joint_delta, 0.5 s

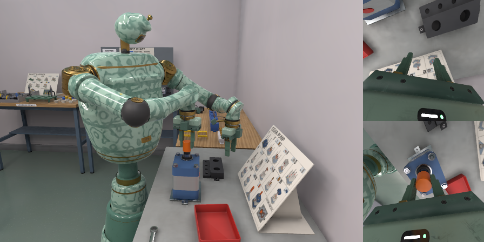R joints 79 1 -90 100 -140 113 132, 322 72 212, 0 0 -100, 94 34 0, 34. L joints 46 42 -50 103 104 -127 -84, 438 247 156, 0 0 -100, -9 100 0, 54. Torso joints 466. Base. Camera 960 -741 621, -61 74 -28, 77 64 0

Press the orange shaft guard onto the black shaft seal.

R489500492494493490500490 L501499500498500500499500 B500500500
